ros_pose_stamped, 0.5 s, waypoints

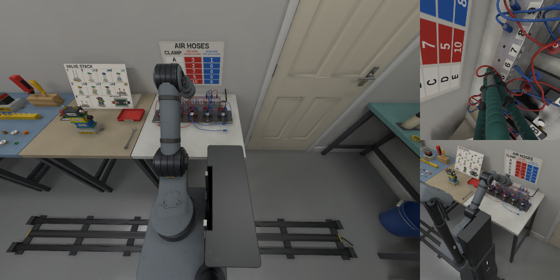R 88 -773 961, 1 -72 -69, -86 35 -38, 15. Base. Head -89 52. Camera -60 94 1547, 1 -62 -79, -100 -1 0
pose: {position: {x: 0.0881, y: -0.7731, z: 0.9609}, orientation: {x: 0.456, y: -0.800, z: 0.342, w: 0.189}}
gripper: {position: 0.0146}
base: {forward: 0.0000, left: 0.0000, turn_left: 0.000}
head: {pan: -1.560, tilt: 0.908}

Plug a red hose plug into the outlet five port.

pose: {position: {x: 0.0888, y: -0.7731, z: 0.9478}, orientation: {x: 0.456, y: -0.800, z: 0.342, w: 0.188}}
gripper: {position: 0.0000}
base: {forward: -0.0001, left: 0.0000, turn_left: 0.000}
head: {pan: -1.559, tilt: 0.908}
